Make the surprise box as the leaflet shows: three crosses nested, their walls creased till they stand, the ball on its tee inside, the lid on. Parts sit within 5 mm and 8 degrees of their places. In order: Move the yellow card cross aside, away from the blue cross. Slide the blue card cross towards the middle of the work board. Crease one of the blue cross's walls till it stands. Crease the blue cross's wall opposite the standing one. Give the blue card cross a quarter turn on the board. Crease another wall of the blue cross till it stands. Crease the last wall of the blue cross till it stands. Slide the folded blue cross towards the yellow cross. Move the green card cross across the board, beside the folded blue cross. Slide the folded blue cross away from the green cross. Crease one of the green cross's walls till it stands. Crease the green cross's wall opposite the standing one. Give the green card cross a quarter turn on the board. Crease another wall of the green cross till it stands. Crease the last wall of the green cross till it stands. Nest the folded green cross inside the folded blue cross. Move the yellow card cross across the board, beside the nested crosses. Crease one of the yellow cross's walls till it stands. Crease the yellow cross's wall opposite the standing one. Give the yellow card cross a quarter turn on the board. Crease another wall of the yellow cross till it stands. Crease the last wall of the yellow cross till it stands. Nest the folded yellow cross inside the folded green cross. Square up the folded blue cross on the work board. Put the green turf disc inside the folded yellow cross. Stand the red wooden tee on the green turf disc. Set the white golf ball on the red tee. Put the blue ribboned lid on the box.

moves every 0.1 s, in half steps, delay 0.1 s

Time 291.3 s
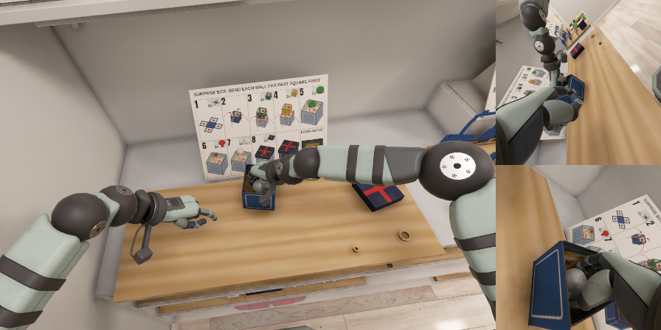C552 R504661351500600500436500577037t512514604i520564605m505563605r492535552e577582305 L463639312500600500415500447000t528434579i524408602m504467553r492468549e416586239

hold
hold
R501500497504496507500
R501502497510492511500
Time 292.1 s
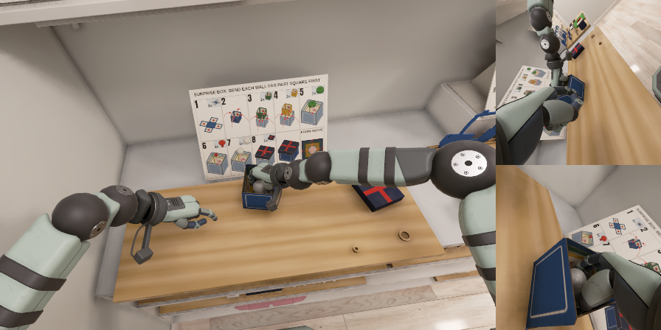C552 R504662351491599507431489572037t512514604i520564605m505563605r492535552e583583307 L463639312500600500415500447000t528434579i524408602m504467553r492468549e416586239

R501504497
hold
hold
hold
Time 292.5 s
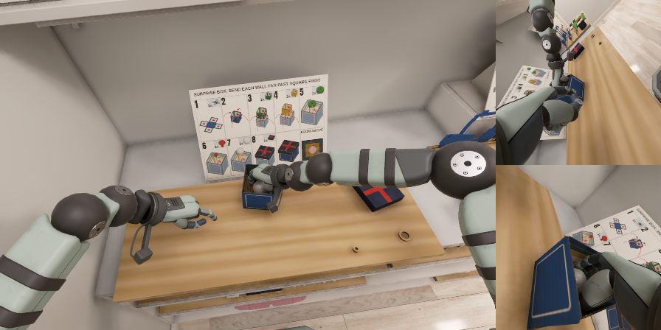C552 R504663351491599507431488571037t512514604i520564605m505563605r492535552e584584307 L463639312500600500415500447000t528434579i524408602m504467553r492468549e416586239

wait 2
Rt500502500i500499500m500499500
R502500499t501500500i500499500m500499500
Rt500499500i500501500m500501500
R503500497t500499500i500501500
Rt500499500i500502500m500502500
Rt500499500i500502500m500502500
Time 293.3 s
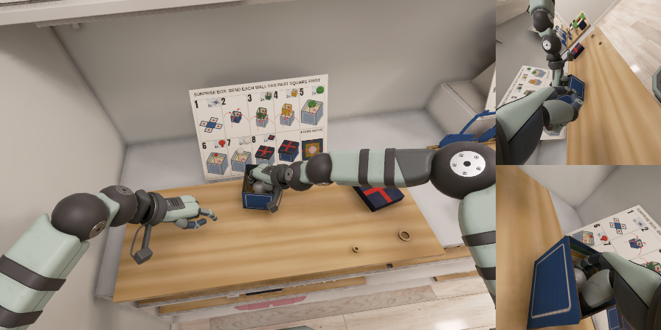C552 R504663351491599507431488571039t513513604i520565605m505564605r492535552e584584307 L463639312500600500415500447000t528434579i524408602m504467553r492468549e416586239

Rt500497500i500503500m500503500
hold
hold
hold
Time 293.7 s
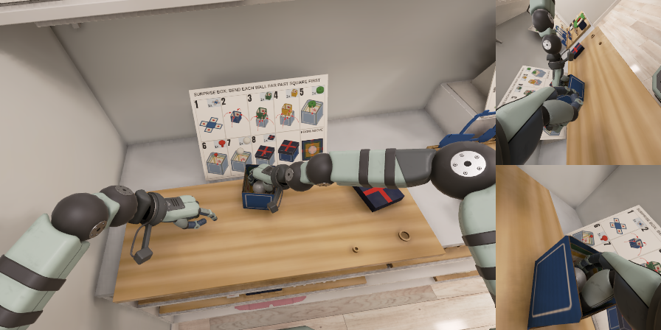C552 R504663351491599507431488571044t513511604i520568605m505567605r492535552e584584307 L463639312500600500415500447000t528434579i524408602m504467553r492468549e416586239

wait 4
R501496497
R501492497m500501500r500500501
R501486497r500499502
R502480499r500499503
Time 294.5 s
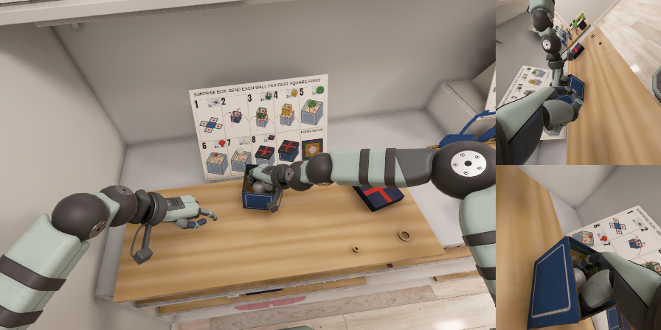C552 R504663351491599507431488571045t513510604i520568605m505568605r492535552e584584307 L463639312500600500415500447000t528434579i524408602m504467553r492468549e416586239

R504470499m500501500
R504458499r500500502e505484496
R501446497499502498500e499476492
R501436497496506493500e487466485
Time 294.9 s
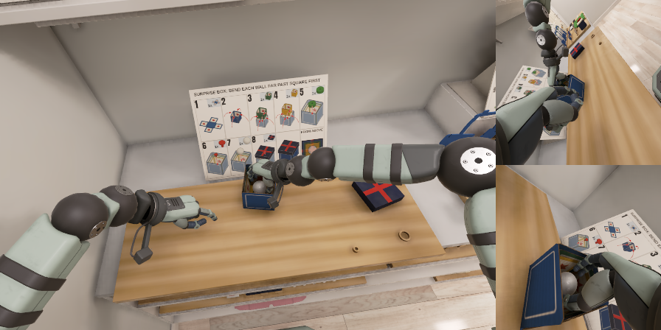C552 R504655351491599507431489571046t513510604i520568605m505569605r492534555e585579306 L463639312500600500415500447000t528434579i524408602m504467553r492468549e416585239

R500430500492508490500
R497428499490510489500
R501446497491510490500
R501472497
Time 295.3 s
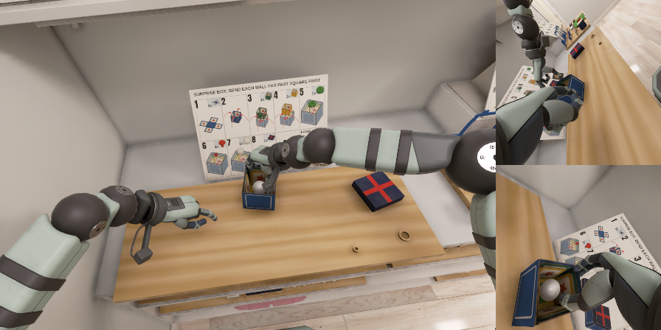C552 R503641351498600501435498576046t513510604i520568605m505569605r492534555e579571301 L463639312500600500415500447000t528434579i524408602m504467553r492468549e416586239

R504494499499502498500
hold
hold
R501498497
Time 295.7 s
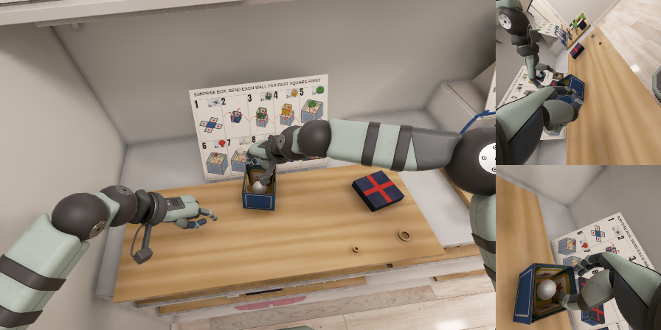C552 R504639351500600500436500577046t513510604i520568605m505569605r492534555e579570301 L463639312500600500415500447000t528434579i524408602m504467553r492468549e416585239

Ri500501500
Rt500495501i500507500m500503501r500500501
Rt500481499i500521496m500514499r499501513
Rt498470493i498530492m499525495r498521536
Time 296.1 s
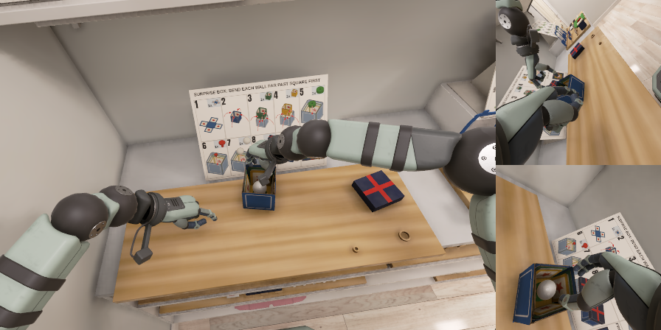C552 R504639351500600500436500577051t513507605i520572605m505570605r492534556e579570301 L463639312500600500415500447000t528434579i524408602m504467553r492468549e416586239

Rt499468487i498534485m498533489r497552540
Rt500475485m498529487r499575519
Rt501486490i499513491
Rt501494495m500509494
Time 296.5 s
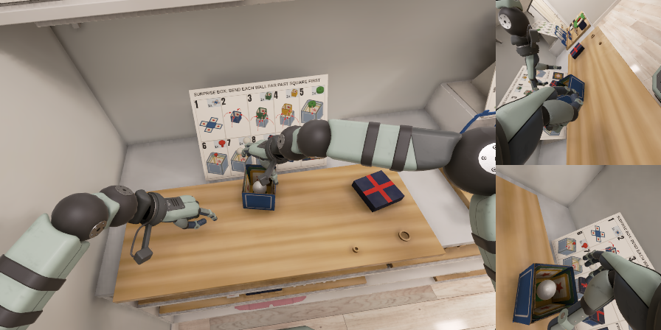C552 R504639351500600500436500577081t512473593i518607592m504605595r489591597e579570301 L463639312500600500415500447000t528434579i524408602m504467553r492468549e416585239

Rt501498498r500511494
R510500499t500501501i500499501m500498501r500499502 L510496499500498500500
R554508497500504500500t500503503i500498503m500498502r500497503 L546488506500484500500
R600516497500510500500t500503502i500498502m500499501 L587480516500470500500
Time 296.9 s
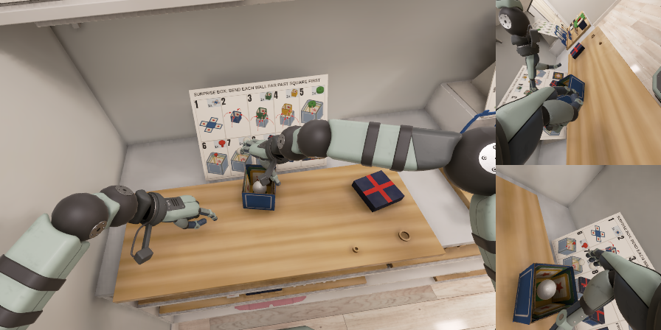C552 R505640351500600500437500577081t513470591i518609590m504609592r490609590e583570301 L465639312500600500417500445000t528434579i524408602m504467553r492468549e417584240

R623520498500512500500t500501500i500499501m500500501 L611476519501464502500
R627522497500512500500t500501500i500498501e600506497 L616476519501462502500
R622522494500512500500i500497502m500499500 L611476517502460499500
R618522495498512501500t500499500i500498501m500498501 L600478516501464497500
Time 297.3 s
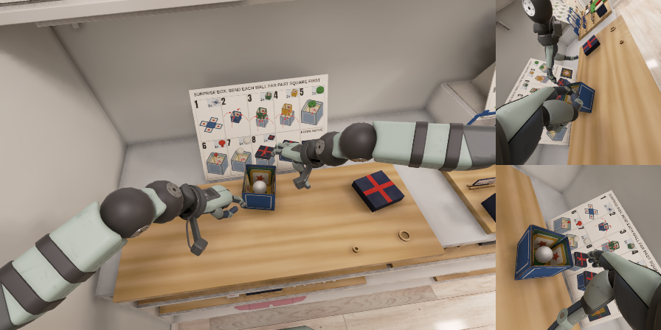C552 R531644351500600501444499583081t513472592i518607592m504609593r490607592e605570300 L487634317499600500434499424000t528434579i524408602m504467553r492468549e426573252

R616520496500512500500t500499500m500499501 L559486508501478497500
R620520495500512500500t500502502i500499501m500498501 L521496501
R618522495499512498500t500501500i500501500m500501500e591524468 L501498497
R616520496499512498500t500503502i500499501m500499501e586530466
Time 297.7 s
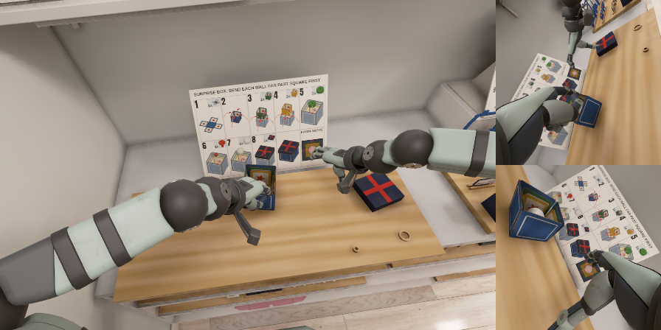C552 R554649351499600501451499587081t513472592i518606593m504607594r490607592e621571296 L498632319500600500445500416000t528434579i524408602m504467553r492468549e432568257

R621522497499512498500t500499500i500500501
R618524495500512500500t500499500i500499500
R604538496498510501500t500499499
R585548496500508500500
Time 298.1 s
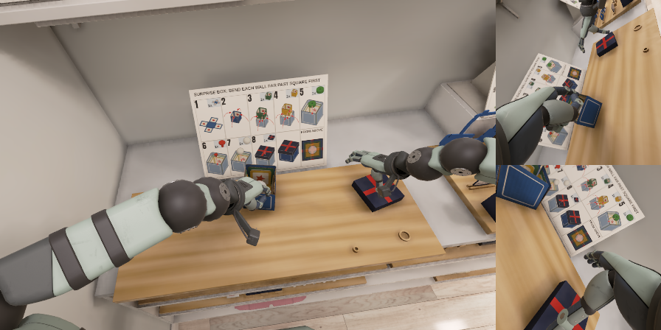C552 R580654351500600501459499591081t513473593i518606594m504606595r490607592e639578286 L498632319500600500445500416000t528434579i524408602m504467553r492468549e431568257

R549534497499506498500i500501500
hold
R499500498
hold
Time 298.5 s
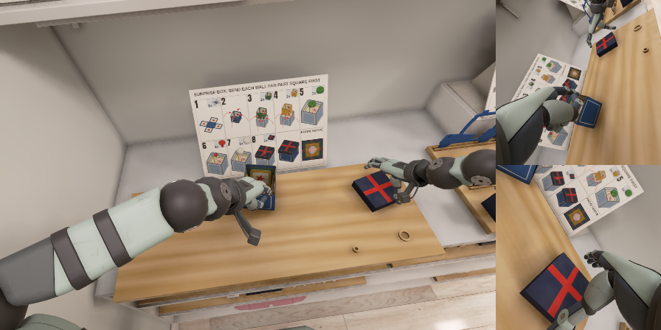C552 R592661350500600500463500593081t513473593i518606594m504606595r490606592e646583282 L498632319500600500445500416000t528434579i524408602m504467553r492468549e431568257

hold
R499498498
R497498499
R496498499
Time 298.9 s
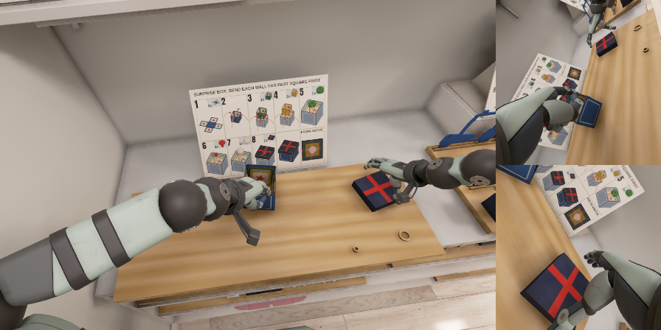C552 R592661350500600500463500593081t513473593i518606594m504606595r490606592e645583282 L498632319500600500445500416000t528434579i524408602m504467553r492468549e431568257

hold
hold
hold
R503520497
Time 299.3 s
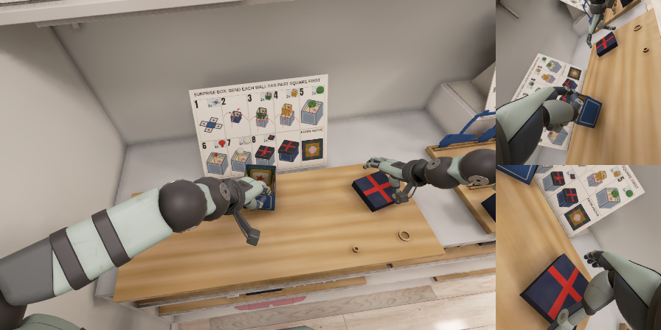C552 R591661351500600500463500593081t513473593i518606594m504606595r490606592e645583282 L498632319500600500445500416000t528434579i524408602m504467553r492468549e431568257

R503540497501498502500
R503542497
R501532497
R501522496
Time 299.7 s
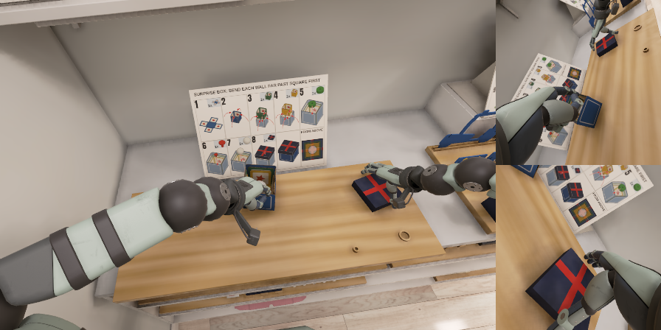C552 R592669350499600500462500592081t513473593i518606594m504606595r490606592e645587284 L498632319500600500445500416000t528434579i524408602m504467553r492468549e431568257

R499512498
R499504498
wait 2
Rt497502502i501499501m500499501r499499501
Rt498506504i501497502m499497501r498497502
Rt498507504r498497502
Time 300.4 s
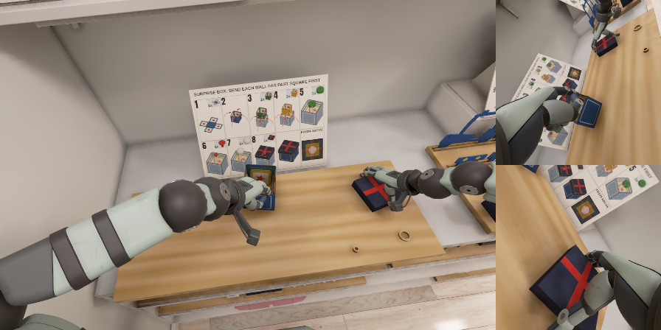C552 R592671350499600500462500592081t512474593i518606594m504606595r489606592e645587284 L498632319500600500445500416000t528434579i524408602m504467553r492468549e431568257

Rt498506504i501497502m500497501r499497502
Rt499506504i500497502r500497502
Rt500506504i500497502r500497502
Rt499508504i500497502m500498501r500497502
Rt497508503r500497502
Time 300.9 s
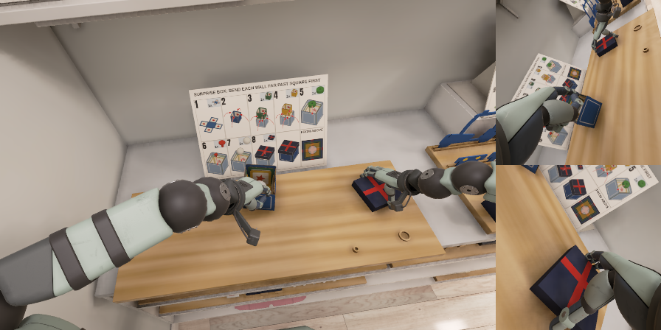C552 R592670350499600500462500592081t510482599i519602596m503602597r488601596e645587284 L498632319500600500445500416000t528434579i524408602m504467553r492468549e431568257

Rt496509503m500498501r500497502
Rt496509503m500498501r501497502
Rt497509503
hold
hold
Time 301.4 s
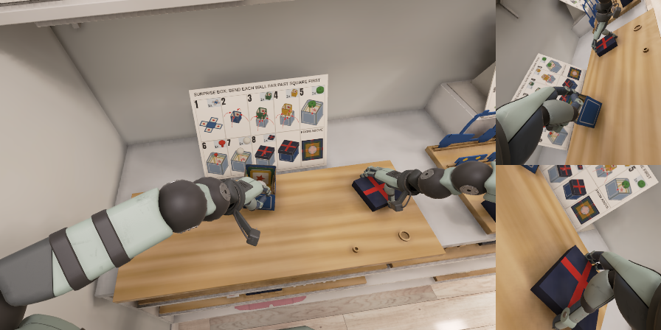C552 R592670350499600500462500593081t506486601i519602596m503601597r488600596e645587284 L498632319500600500445500416000t528434579i524408602m504467553r492468549e431568257

R499496498
R499488498
R499478498
R499468498
R499458498e502488493
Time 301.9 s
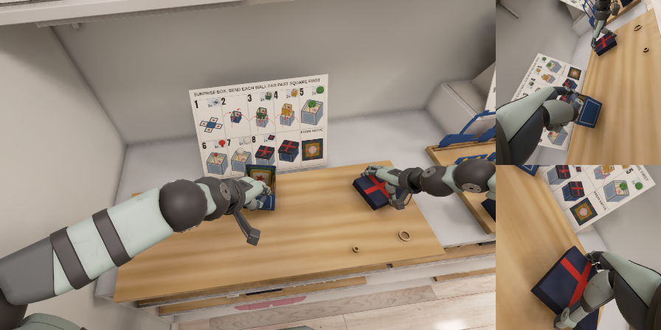C552 R592668350499600500462500592081t506487601i519602597m503601597r488601596e645586284 L498632319500600500445500416000t528434579i524408602m504467553r492468549e431568257

R499450496e503486491
R499438490e503478484
R501424483e505472477
R502418474e510472472
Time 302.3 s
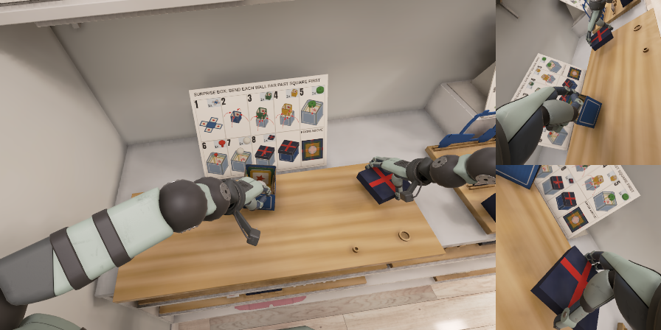C552 R592653349500600500462500592081t506487601i519602597m503601597r488601596e647581279 L498632319500600500445500416000t528434579i524408602m504467553r492468549e431568257

R503422470e510476472
R503438472
R501458479499502498500
R501478489
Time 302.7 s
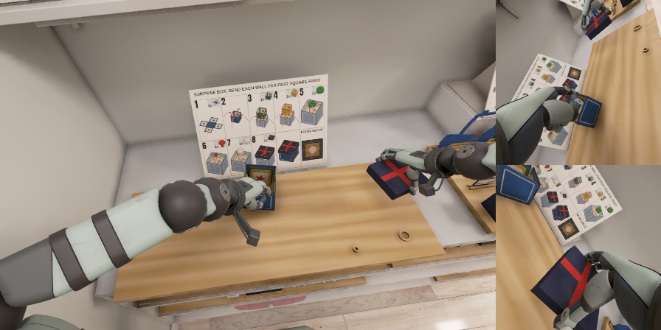C552 R593640343500600500463500593081t506487601i519602597m503601597r488601596e649577273 L498632319500600500445500416000t528434579i524408602m504467553r492468549e431568257

hold
R499498498
hold
B500500501
B500500509
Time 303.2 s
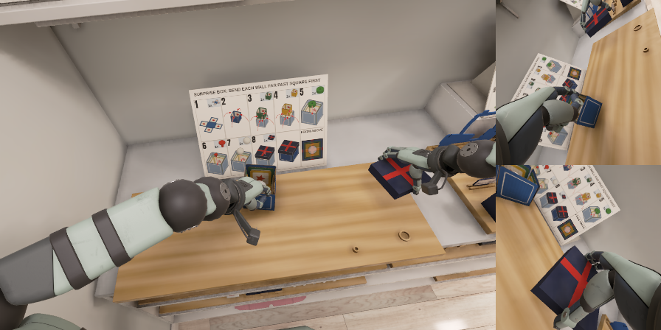C552 R593639343500600500463500593081t506487601i519602597m503601597r489601596e649576273 L498632319500600500445500416000t528434579i524408602m504467553r492468549e431568257

B500500524
B500500540
B500500553
B500500563
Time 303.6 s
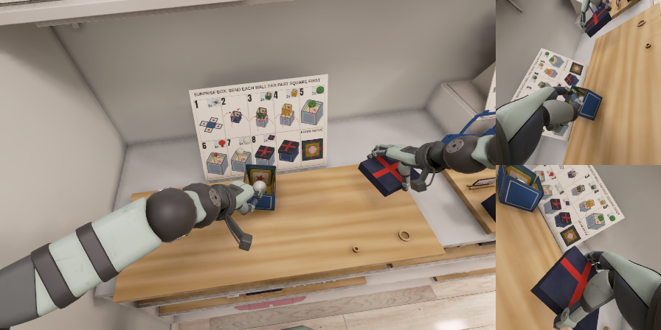C552 R581639347500600500455500589081t506487601i519602597m503601597r488601596e642576285 L489632315500600500453500412000t528434579i524408602m504467553r492468549e427568245

B500500567
B500500566
B500500561
B500500552
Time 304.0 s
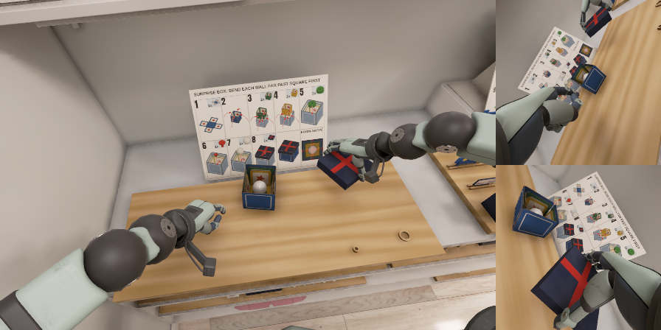C552 R553639352500600500438500578081t506487601i519602597m503601597r489601596e626576303 L470632302500600500471500404000t528434579i524408602m504467553r492468549e423568222

B500500538
B500500522
hold
hold
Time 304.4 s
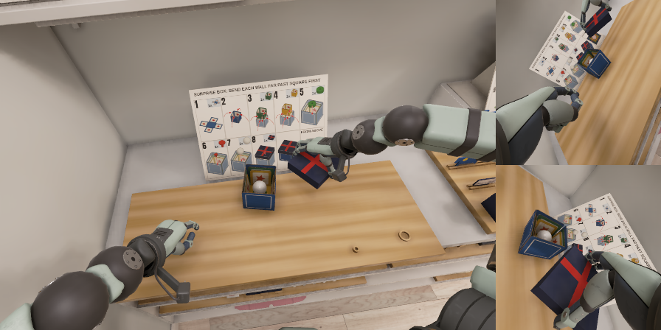C552 R540639353501600500431500572081t506487601i519602597m503601597r489601596e619576309 L461632295500600500481500402000t528434579i524408602m504467553r492468549e423568213

hold
hold
hold
R475498521497474499500
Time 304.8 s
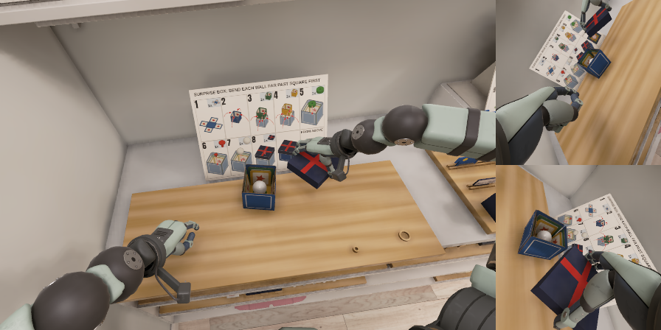C552 R540639353500600500431500572081t506487601i519602597m503601597r489601596e619576309 L462632295500600500481500402000t528434579i524408602m504467553r492468549e423568213

R453500545494450500500
R445502556491440499500
R445502556491440499500
R444500554492440501500
